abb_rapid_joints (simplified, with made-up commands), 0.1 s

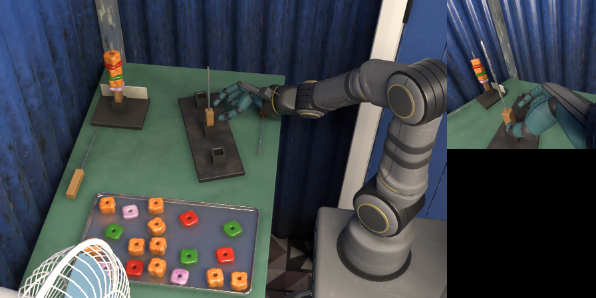R joints 35 -6 -15 142 122 30 -72, 408 -230 860, 79 30 -54, 36 -93 0, 22, tips 13 16 104, 13 63 105, 5 38 60. Torso joints 369. Base. Camera 260 753 1814, 10 -67 -74, -99 -14 0
MoveAbsJ [35.1,-5.9,-15.1,142.4,121.8,30.4,-72.1], v10, fine, tool0;
g_MoveTo 22.3;
Set_thumb [13.0,15.6,104.1];
Set_index [12.9,63.3,105.4];
Set_middle [5.2,37.8,59.8];
Set_torso [369.0];
Set_base [0.0,0.0,0.0];

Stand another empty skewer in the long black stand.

MoveAbsJ [37.8,-8.0,-19.5,136.6,90.2,32.3,-52.5], v300, fine, tool0;
g_MoveTo 23.8;
Set_thumb [13.2,14.5,104.1];
Set_index [12.9,64.0,105.4];
Set_middle [5.2,36.9,62.4];
Set_base [0.1,0.0,0.0];
